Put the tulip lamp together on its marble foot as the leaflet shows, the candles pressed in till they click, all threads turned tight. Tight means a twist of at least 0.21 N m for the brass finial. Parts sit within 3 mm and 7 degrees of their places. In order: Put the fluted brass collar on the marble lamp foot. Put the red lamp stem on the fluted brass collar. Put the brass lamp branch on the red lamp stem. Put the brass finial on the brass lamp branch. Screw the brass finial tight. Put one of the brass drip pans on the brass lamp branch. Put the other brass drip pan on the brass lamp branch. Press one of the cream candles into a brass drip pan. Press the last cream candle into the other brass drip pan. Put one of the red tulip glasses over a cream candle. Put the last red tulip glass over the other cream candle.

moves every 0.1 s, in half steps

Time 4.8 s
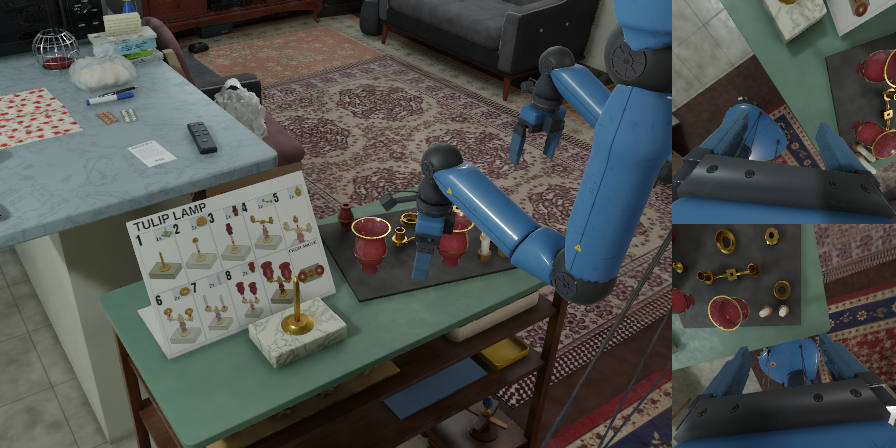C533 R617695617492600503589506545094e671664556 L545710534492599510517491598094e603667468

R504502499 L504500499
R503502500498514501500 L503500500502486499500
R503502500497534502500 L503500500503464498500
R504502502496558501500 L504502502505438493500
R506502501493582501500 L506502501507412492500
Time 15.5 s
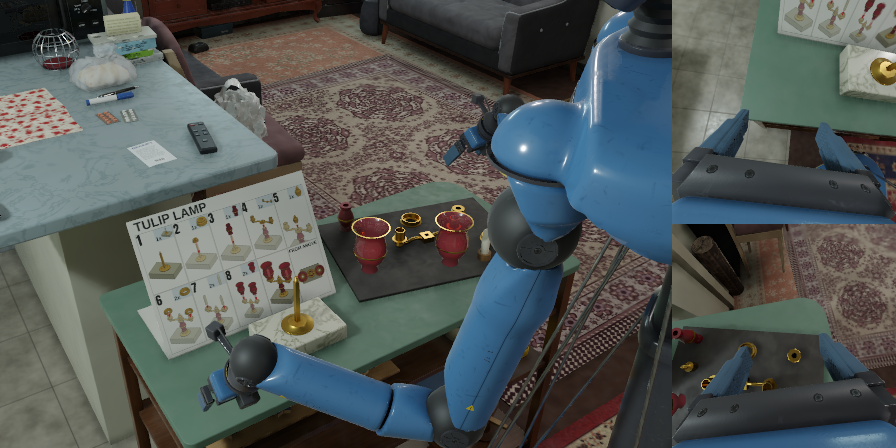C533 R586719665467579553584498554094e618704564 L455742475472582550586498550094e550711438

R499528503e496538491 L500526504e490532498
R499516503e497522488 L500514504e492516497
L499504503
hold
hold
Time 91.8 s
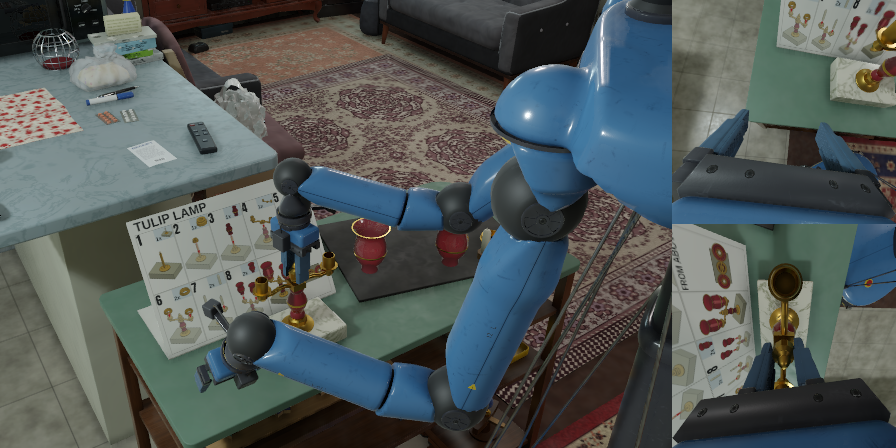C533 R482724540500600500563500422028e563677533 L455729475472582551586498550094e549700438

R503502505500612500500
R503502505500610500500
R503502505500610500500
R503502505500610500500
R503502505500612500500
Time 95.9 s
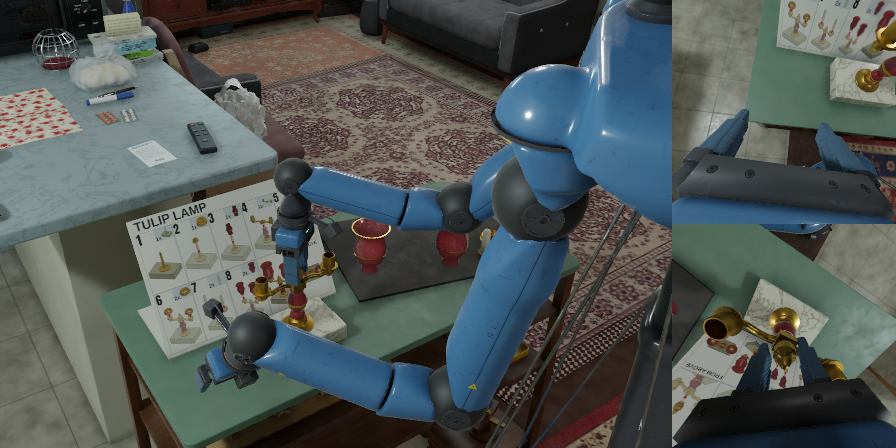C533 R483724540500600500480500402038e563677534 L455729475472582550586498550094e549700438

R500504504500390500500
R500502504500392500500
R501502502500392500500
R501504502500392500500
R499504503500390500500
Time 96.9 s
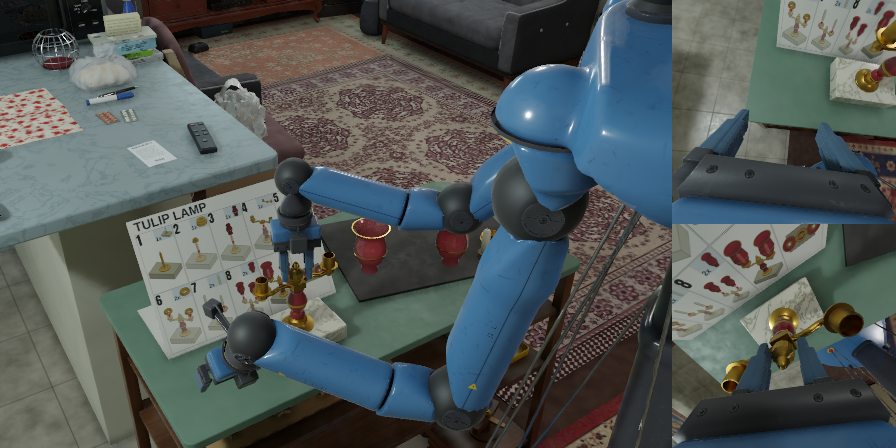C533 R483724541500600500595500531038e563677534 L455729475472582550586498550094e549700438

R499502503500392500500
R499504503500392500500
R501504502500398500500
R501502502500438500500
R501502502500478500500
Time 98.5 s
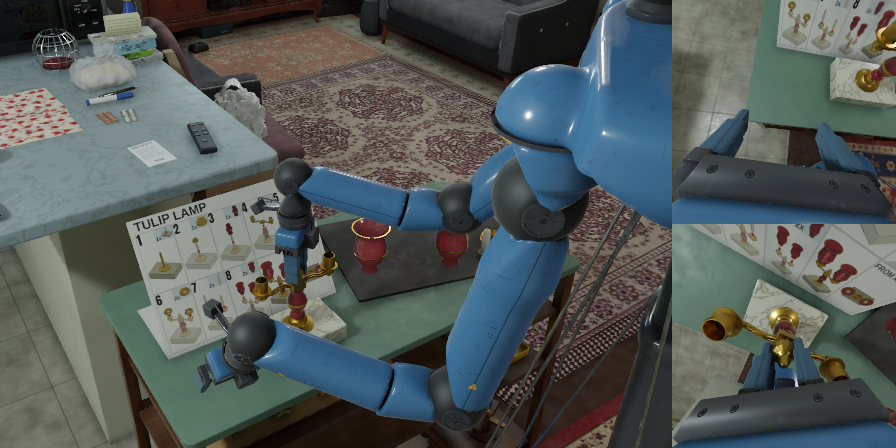C533 R483724540500600500534500594028e563677534 L455729475472582551586498550094e549700438

hold
R500504504500524500500
R500504504500568500500
R501504506500600500500
R501504506500610500500
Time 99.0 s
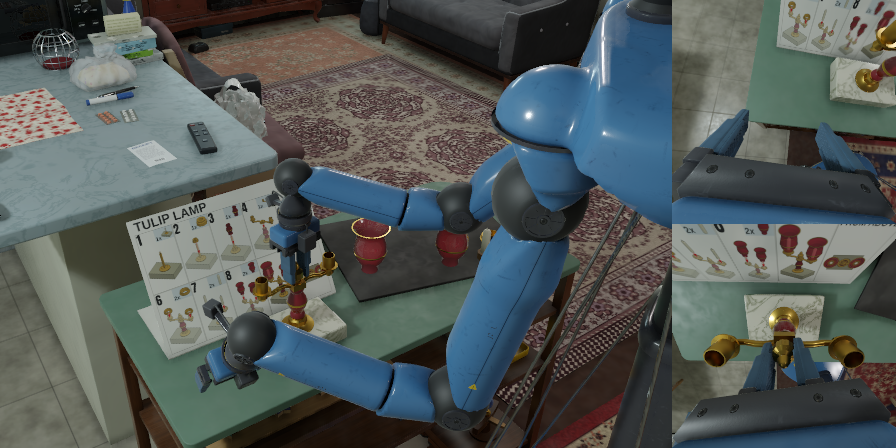C533 R482724540500600500578500562028e563677534 L455729475472582551586498550094e549700438

R501504506500610500500
R501504506500610500500
R501504506500610500500
R501504506500610500500
R503504505500610500500
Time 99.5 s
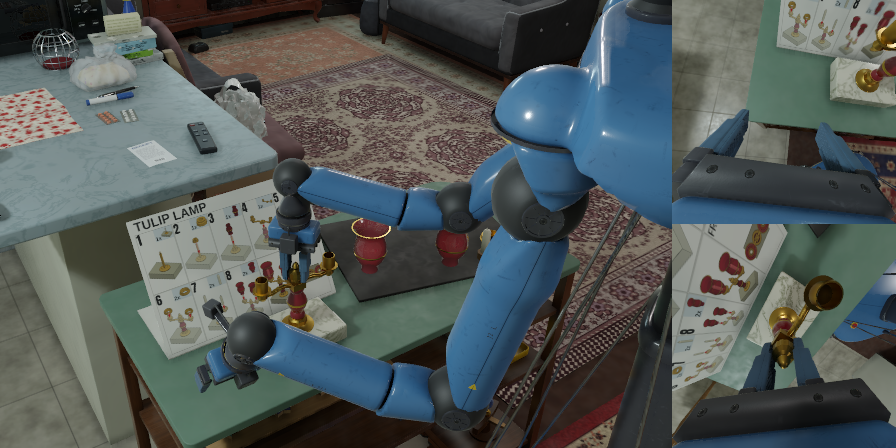C533 R482724540500600500593500464028e562677533 L455729475472582551586498550094e549700438

R503504505500612500500
R503504505500612500500
R503504505500610500500
R503504505500610500500
R503504505500610500500
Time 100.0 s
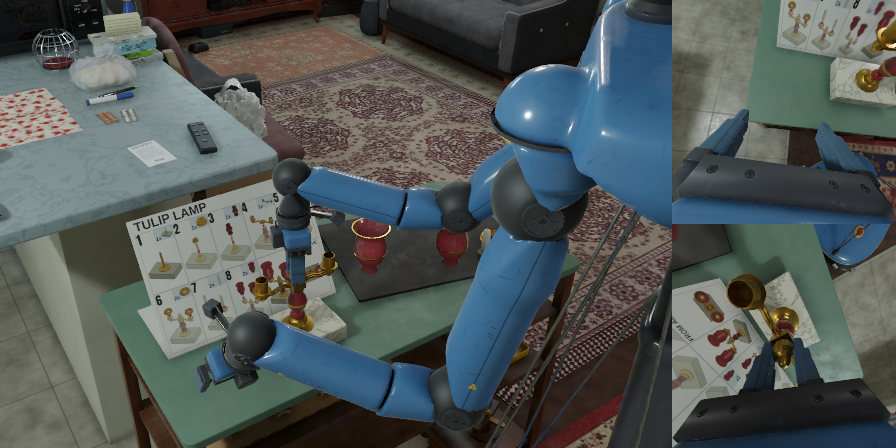C533 R482725540500600500516500401028e562677534 L455729475472582551586498550094e549700438

R503504505500610500500
R504504505500610500500
R504504505500612500500
R504504505500612500500
R504504505500610500500
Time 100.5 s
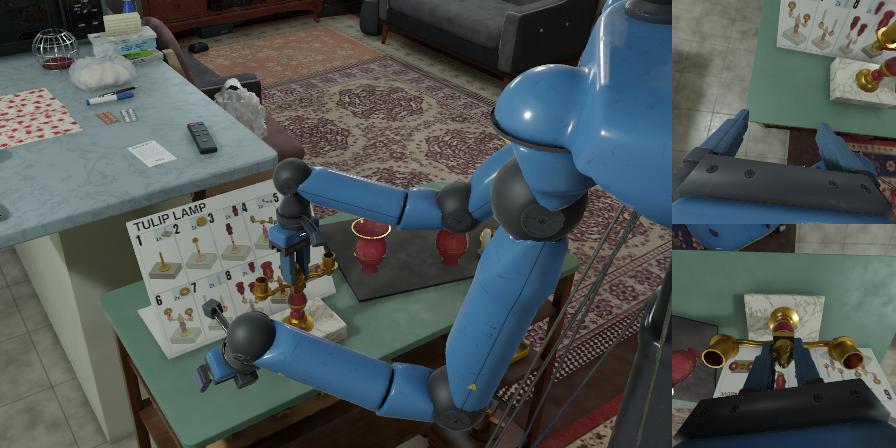C533 R482725540500600500423500437028e562677534 L455729475472582551586498550094e549700438

R504504505500610500500
R503504503500612500500
R502504504500610500500
R502504504500610500500
R502504504500610500500
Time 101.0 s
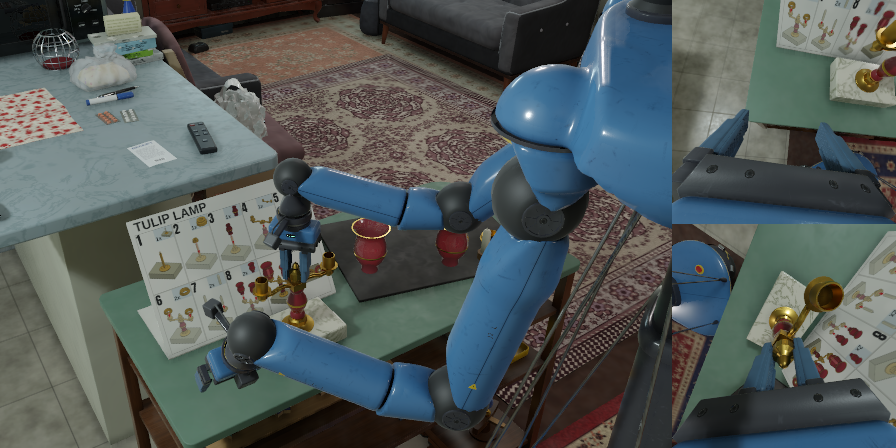C533 R482725540500600500406500535028e562677534 L455729475472582551586498550094e549700438

R502504504500608500500
R502504504500610500500
R502504504500610500500
R502504504500610500500
R500504504500584500500
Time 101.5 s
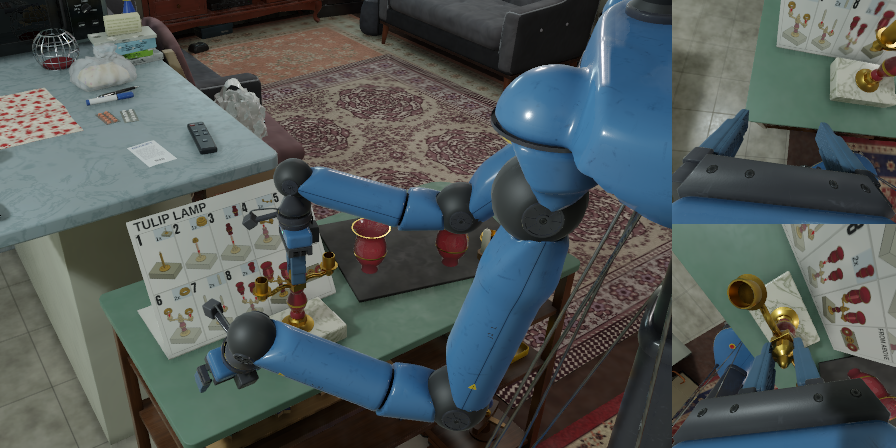C533 R483725540500600500481500598028e563677534 L455729475472582551586498550094e549700438

R500504504500540500500
hold
hold
R500504504500500500510
hold
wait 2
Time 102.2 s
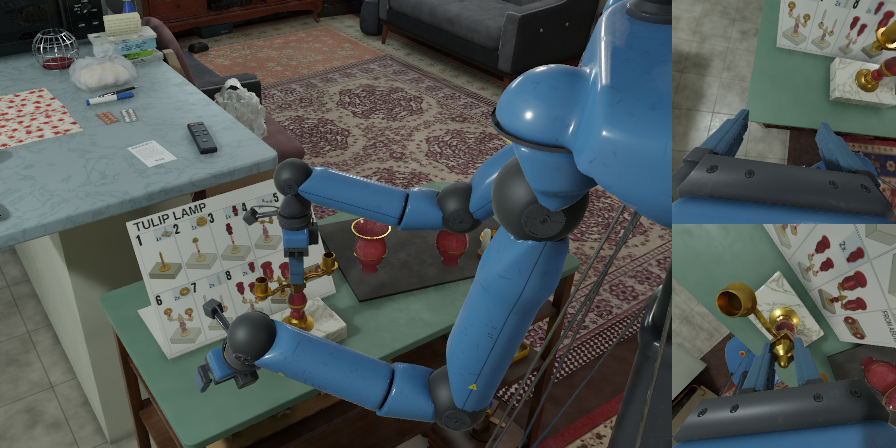C533 R483725540500600500491500600035e563677534 L455729475472582551586498550094e549700438

hold
hold
R501502502500492500500
R501502502500452500500
R501502502500412500500
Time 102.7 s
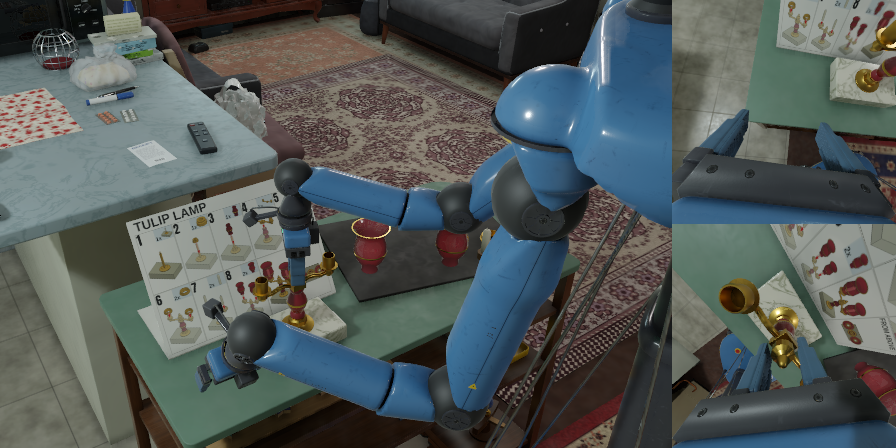C533 R483725541500600500476500597038e563677534 L455729475472582551586498550094e549700438

R499502503500394500500
R499504503500392500500
R499504503499392498500
R502502504499390498500
R502502504498390501500
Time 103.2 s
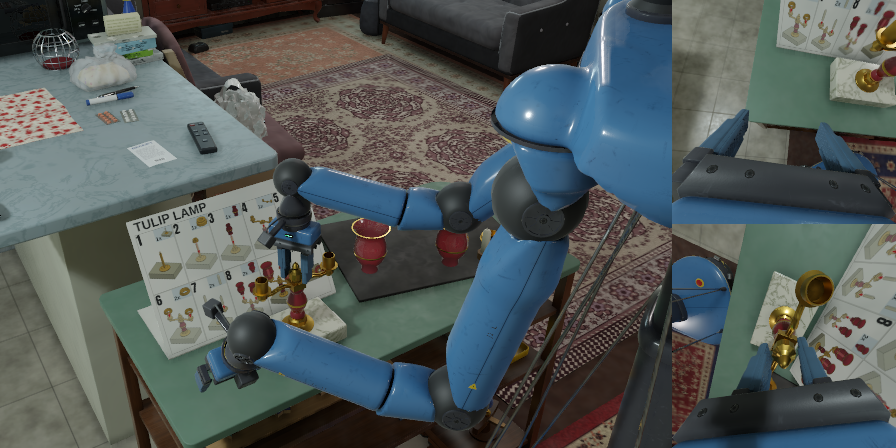C533 R483725541500600500404500530038e563677534 L455729475472582550586498550094e549700438

R501504502498390501500
R499504503500392500500
R499502503500392500500
R499502503500390500500
R500502504500392500500
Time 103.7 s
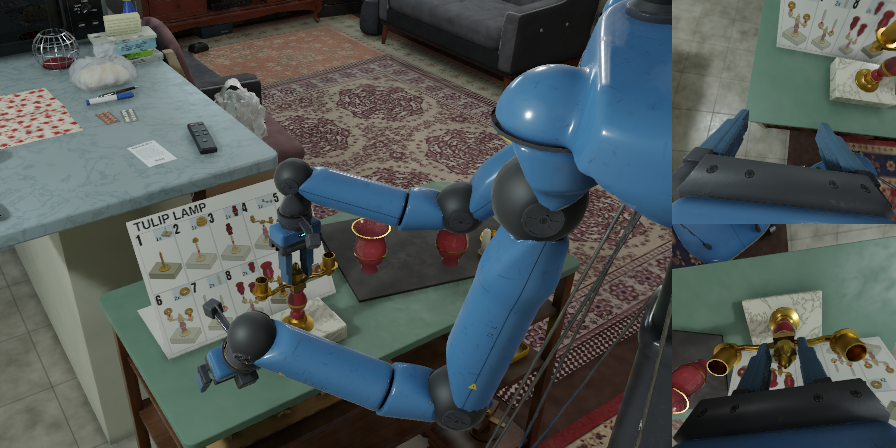C533 R483725540500600500427500432038e563677534 L455729475472582550586498550094e549700438

R500504504500392500500
R502504504500390500500
R501504502502390499500
R501502502502392499500
R499502503500392500500
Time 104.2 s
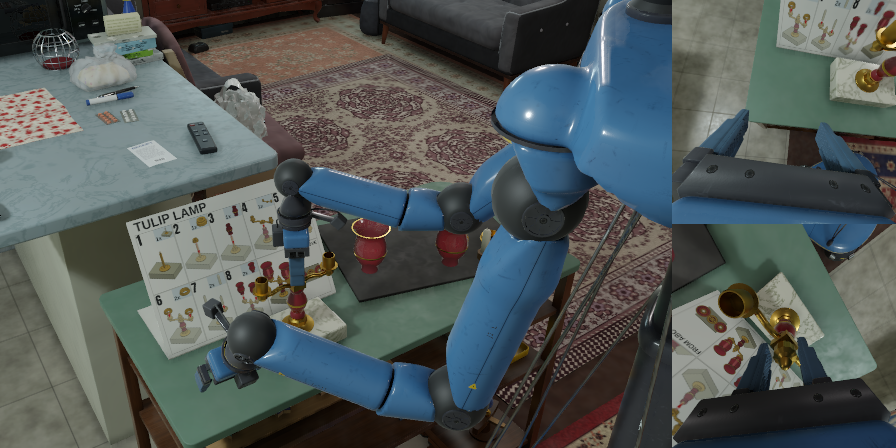C533 R483725541500600501521501402038e563677533 L455729475472582550586498550094e549700438

R499504503500390500500
R499504503500390500500
R501502502499390498500
R502502504499390498500
R500504504500392500500
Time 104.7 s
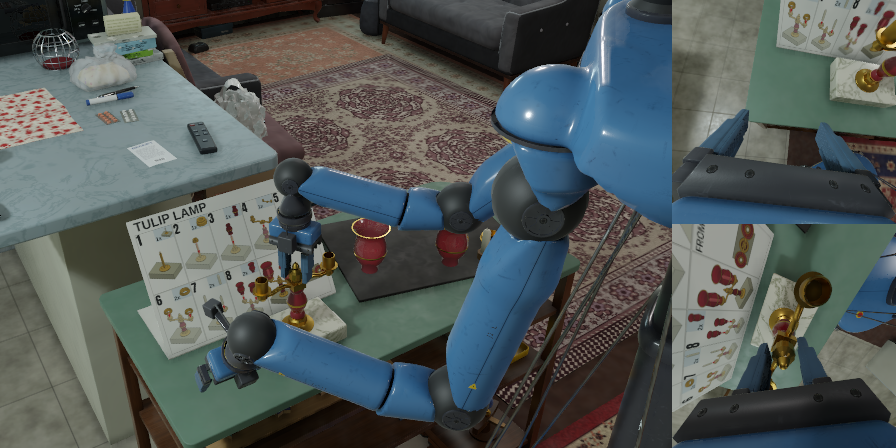C533 R483725541500600500595500470038e563677534 L455729475472582550586498550094e549700438

R499504503500392500500
R501504502500390500500
R501502502500390500500
R499502503500392500500
R499502503500392500500
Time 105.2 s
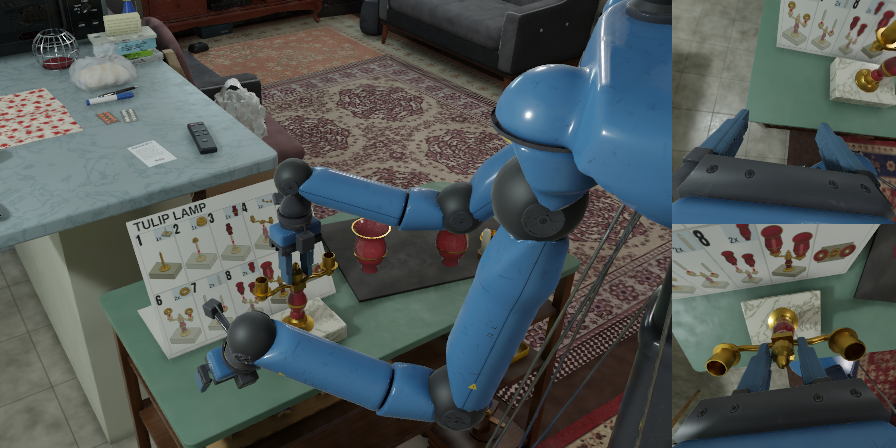C533 R483725541500600500575500566038e563677534 L455729475472582550586498550094e549700438

R502504504500398500500
R502504504500436500500
hold
hold
R499502503498500501500
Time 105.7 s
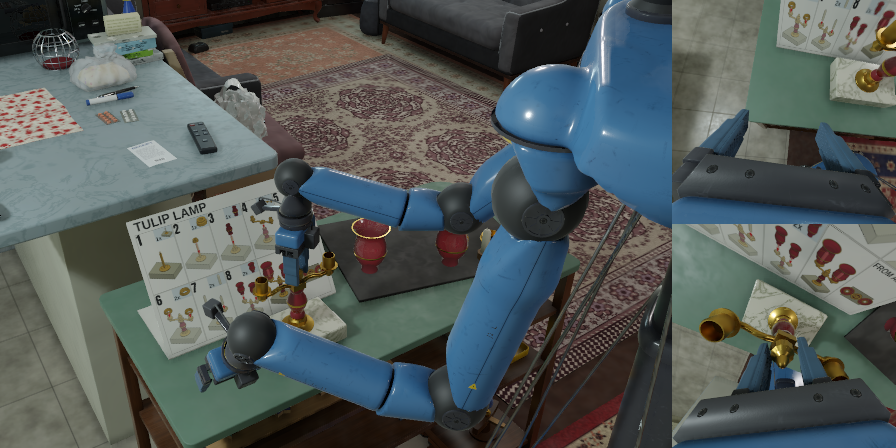C533 R483725541500600500535500594038e563677534 L455729475472582550586498550094e549700438

hold
hold
R501504502500500500494
hold
hold
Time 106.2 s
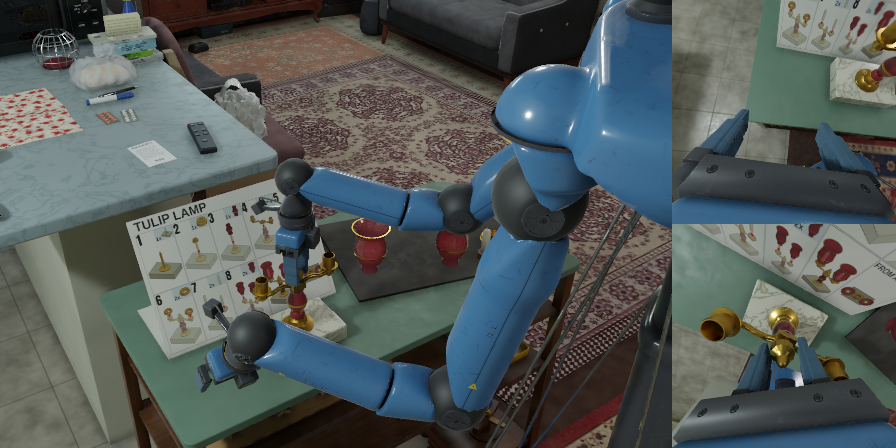C533 R483725540499600500534500594038e563678534 L455729475472582550586498550094e549700438

hold
hold
R500504504499500498494
hold
R500504504500500500494
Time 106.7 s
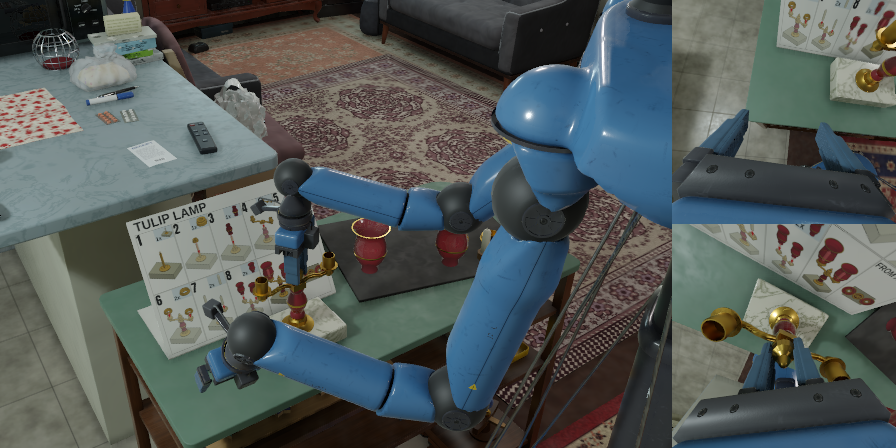C533 R483725540500600500534500594028e563677534 L455729475472582551586498550094e549700438

hold
hold
R500504504500508500500
R500504504500546500500
R501504506500586500500
R501504506500604500500
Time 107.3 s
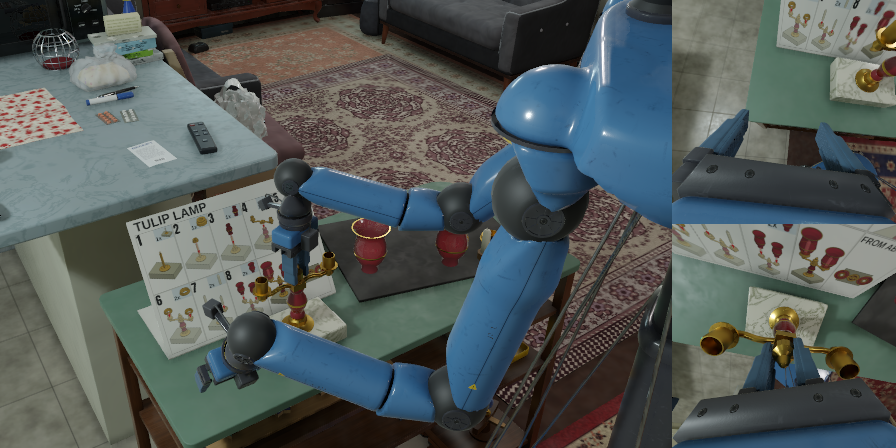C533 R483725540500600500563500578028e563677534 L455729475472582551586498550094e549700438

R501504506500608500500
R501504506500608500500
R501504506500610500500
R501504506500608500500
R501504506500608500500
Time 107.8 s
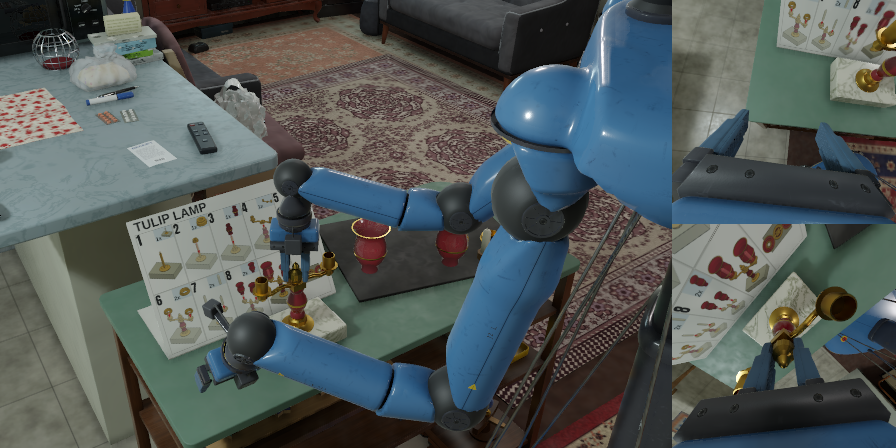C533 R482725540500600500599500487028e563677533 L455729475472582551586498550094e549700438

R502504508500608500500
R503504507500608500500
R503502507500608500500
R503502507500610500500
R503502507500610500500
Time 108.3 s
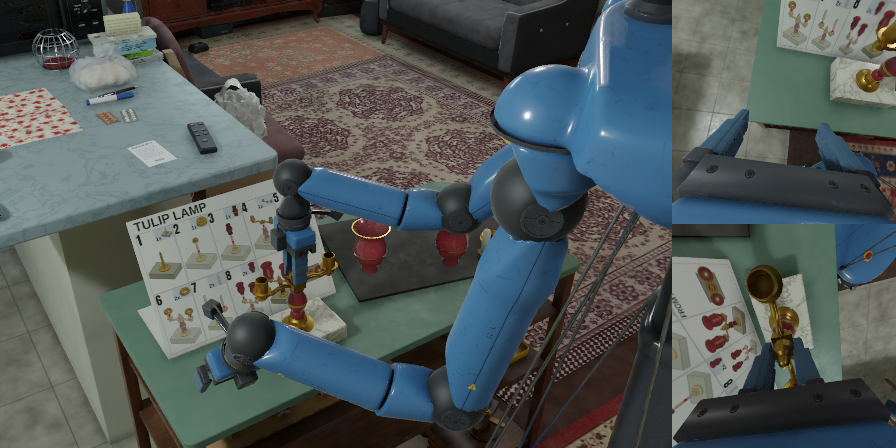C533 R482725540500600500540500408028e563677534 L455729475472582551586498550094e549700438

R505502506500608500500
R504502505499608498500
R504502505499608498500
R504502505499608498500
R504502505499610498500
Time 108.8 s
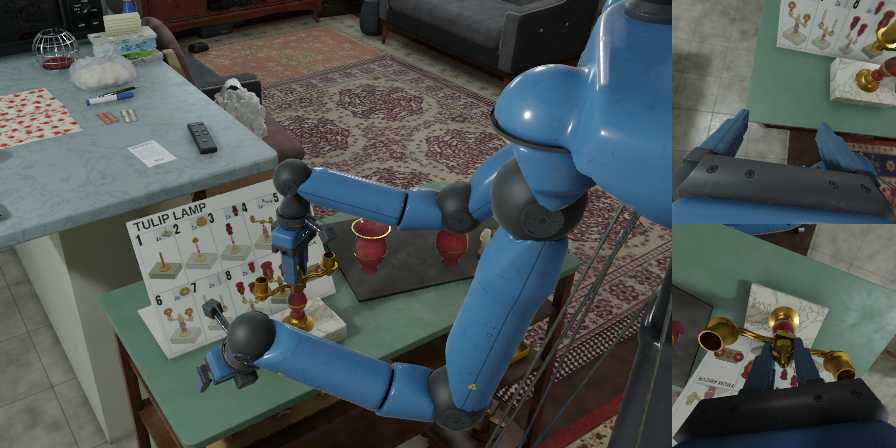C533 R482725540500600500443500418028e563677534 L455729475472582551586498550094e549700438

R504502505500608500500
R504502505500608500500
R503502503500608500500
R503502503498608501500
R503502503498608501500
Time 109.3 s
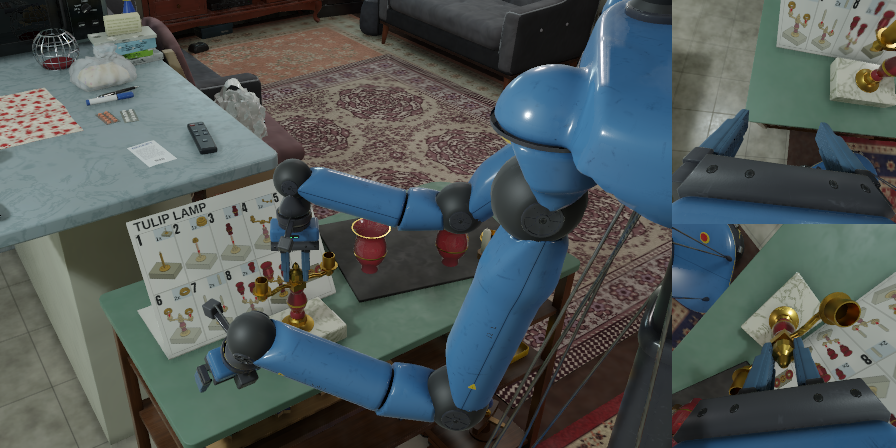C533 R482725541500600500400500506028e563677534 L455729475472582551586498550094e549700438

R502502504500610500500
R502502504499610498500
R501504502498608501500
R501504502500592500500
R499504503500576500500
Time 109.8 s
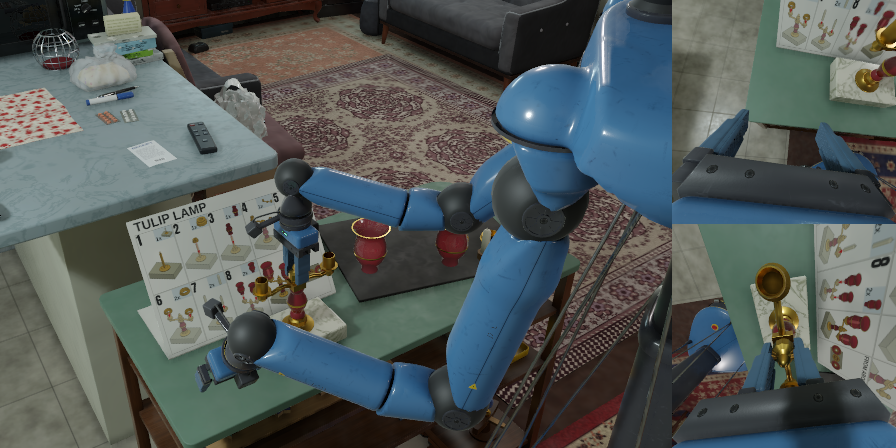C533 R483725541500600500448500585029e563677534 L455729475472582551586498550094e549700438

R499502503500562500500
R499502503498550501500
R500502504500538500500
R500502504500530500500
R500502504500518500500
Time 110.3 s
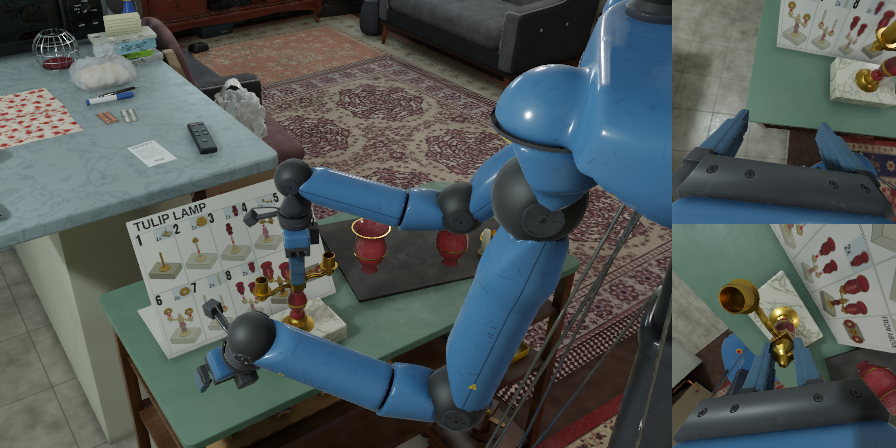C533 R483725540500600500488500599028e563677534 L455729475472582551586498550094e549700438

hold
hold
R498504505500502500510
hold
hold
hold
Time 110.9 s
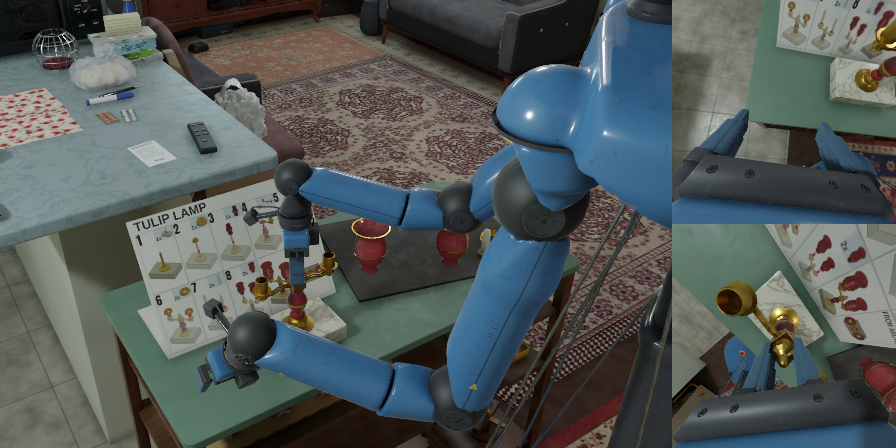C533 R483725540500600500490500600028e563677534 L455729475472582551586498550094e549700438

hold
hold
R501502502500492500500
R503502501500458500500
R503502501500422500500
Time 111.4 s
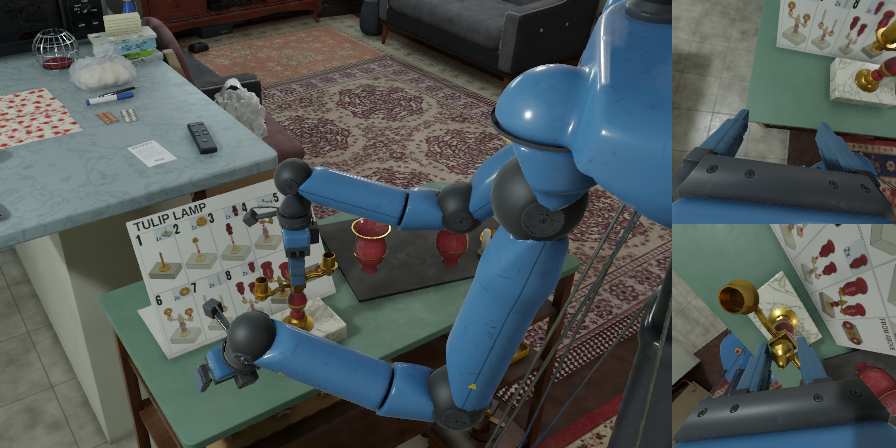C533 R483725541500600500477500597038e563677534 L455729475472582550586498550094e549700438

R501504502500406500500
R499504503500404500500
R499504503499404498500
R499502503499404498500
R499502503500402500500
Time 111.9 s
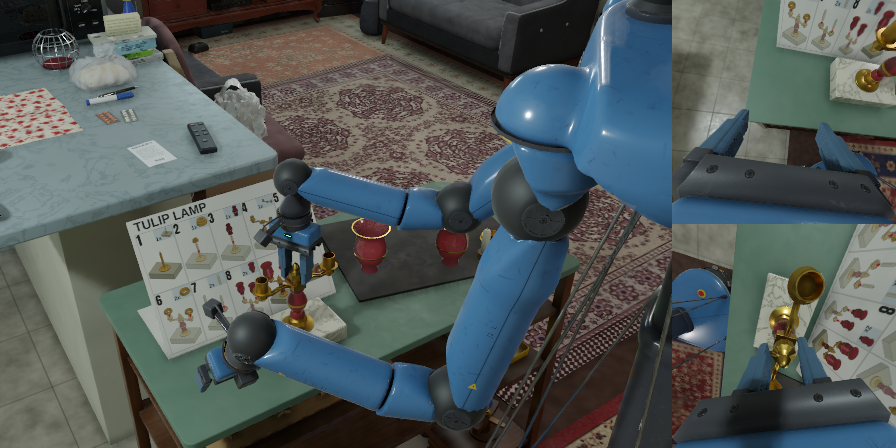C533 R483725541500600500409500542038e562677534 L455729475472582550586498550094e549700438

R502504504500404500500
R502504504500404500500
R499502503500402500500
R499502503499402498500
R501504502499404498500
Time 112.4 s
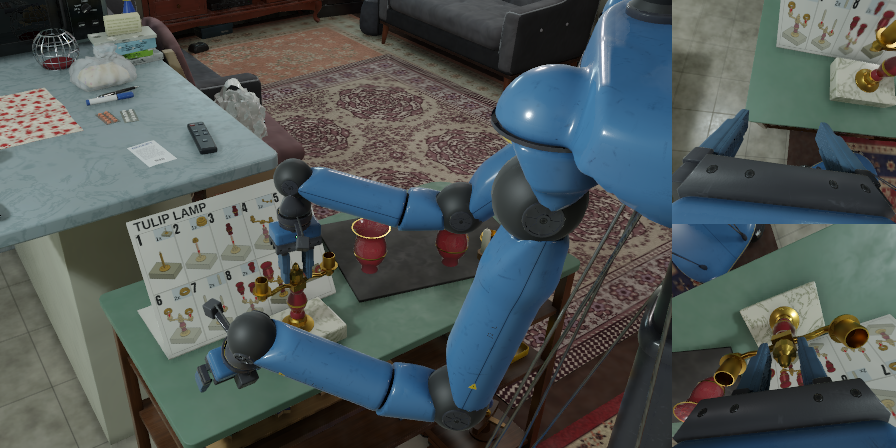C533 R483725541500600500412501452038e562677534 L455729475472582550586498550094e549700438

R502504504500404500500
R500504504500402500500
R499502503500404500500
R499502503500410500500
R501504502499444498500
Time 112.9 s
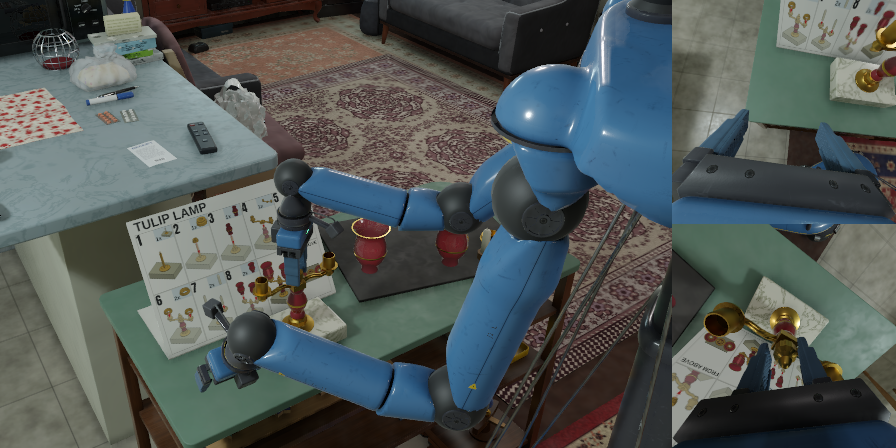C533 R483725541500600501484501401038e563677534 L455729475472582550586498550094e549700438

R501504502499482498500
hold
hold
R500502504500500500494
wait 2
R501504502
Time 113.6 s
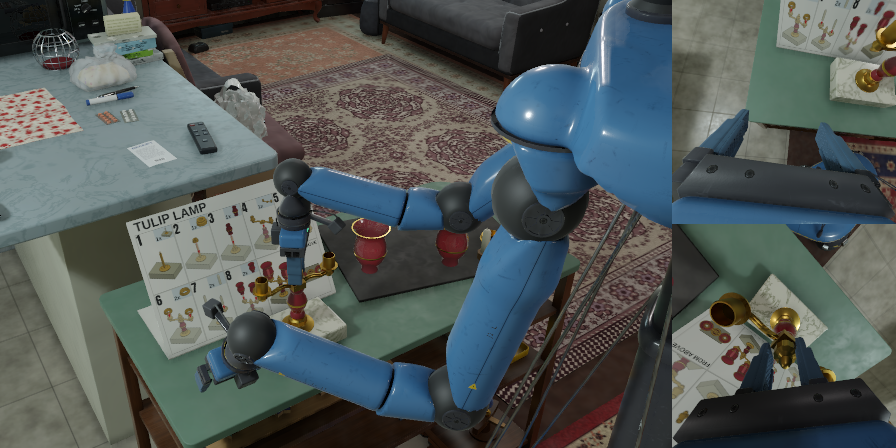C533 R483725541500600501492501400032e562677534 L455729475472582550586498550094e549700438

R501504502498500501494
hold
R500504504500500500494
hold
R500504504500510500500
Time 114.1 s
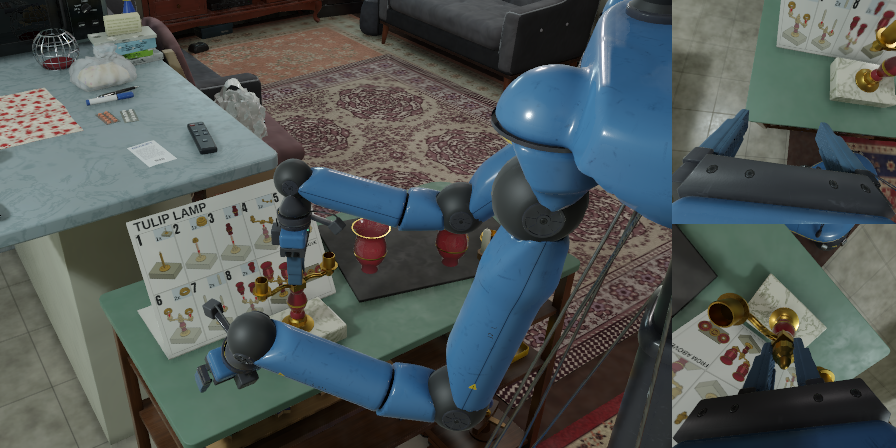C533 R483725540500600500492500400028e563677534 L455729475472582551586498550094e549700438

R500504504500526500500
R500504504500536500500
R500504504500532500500
R501504506500522500500
hold
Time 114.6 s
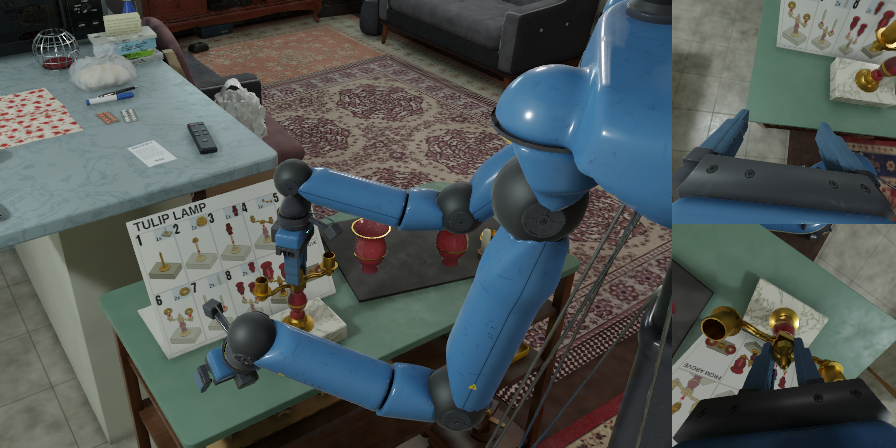C533 R483725540500600500469500405029e563677534 L455729475472582551586498550094e549700438

hold
R501502506500518500500
R500502504500534500500
R500504504500534500500
R501504506500528500500
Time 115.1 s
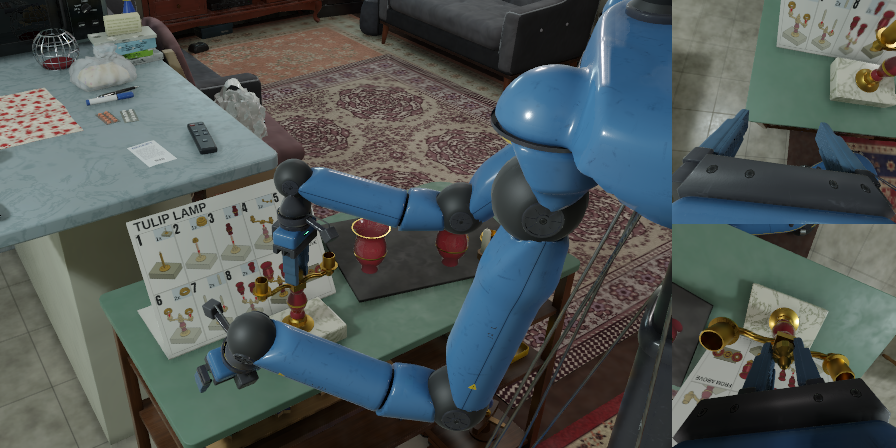C533 R483725540500600500453500412028e563677534 L455729475472582551586498550094e549700438

hold
R501502506500506500500
hold
hold
R499502507502524499500
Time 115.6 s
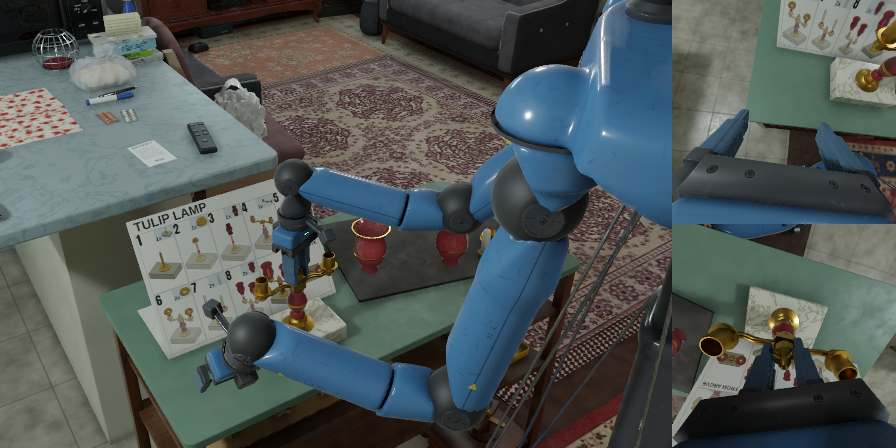C533 R483725540500600500445500416028e563677534 L455729475472582551586498550094e549700438

R499502507502542499500
R501502506500540500500
R501504506500528500500
R503504505500516500500
hold
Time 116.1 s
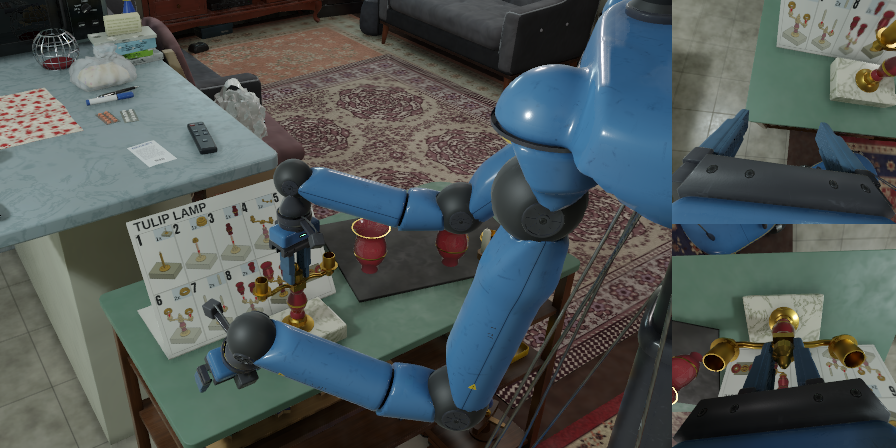C533 R482725540500600500426500433028e563677534 L455729475472582551586498550094e549700438

hold
R503504505499502498540
R503504505499502498540
R503504505500502500540
R503504505500502500540
R503502505500502500540
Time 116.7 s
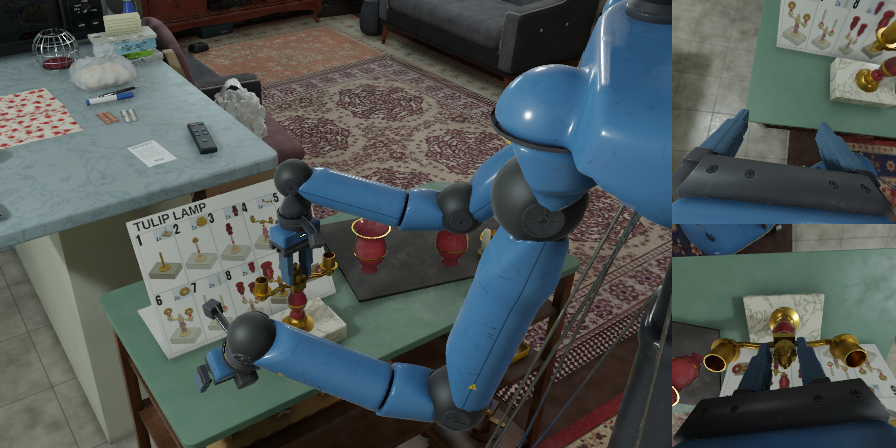C533 R483725541500600500425500434044e563677534 L455729475472582551586498550094e549700438

R499502503500502500528
hold
hold
R501500502
R501480502
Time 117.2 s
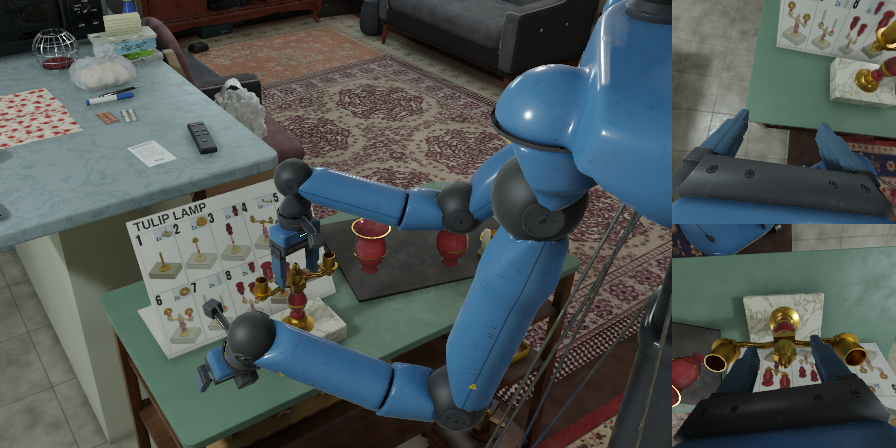C533 R483725541500600500425500434072e563677534 L455729475472582551586498550094e549700438

R500460504
R495446509500502500500
R490442516499506503500
R476452533500518509500
R464468552500528513500
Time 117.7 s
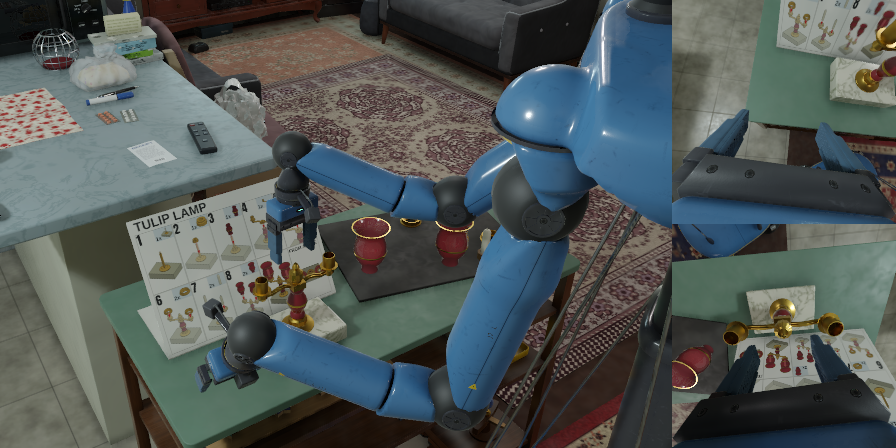C533 R480711544496600500420497439072e560674536 L455729475472582551586498550094e549700438

R466478560500532513500
R476482562500534513500
R489486562501534513500
R501488564501534513500
R516494563501534511500
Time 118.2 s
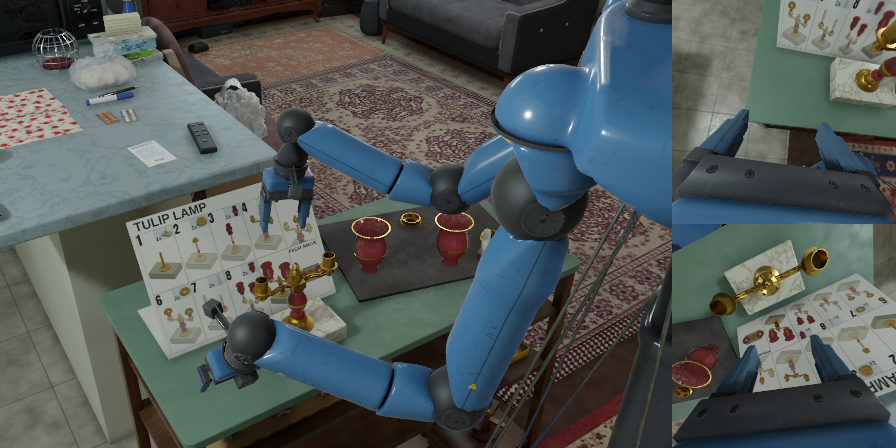C533 R475705560485599504406487467072e559672543 L455729475472582551586498550094e550700438

R529498562498534510500
R543504559497536508500
R555506561498536505500
R565510560500536504500
R570512556497536503500
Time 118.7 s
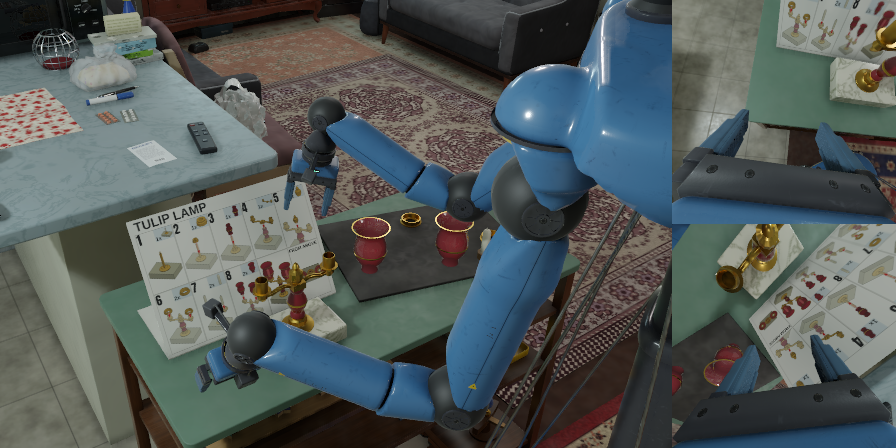C533 R488705576480597509402479501072e570680547 L455729475472582551586498550094e549700438

R572514555497536503500
R572514555497536503500
R571516553497534503500
R571516553496534502500
R571514553496536502500
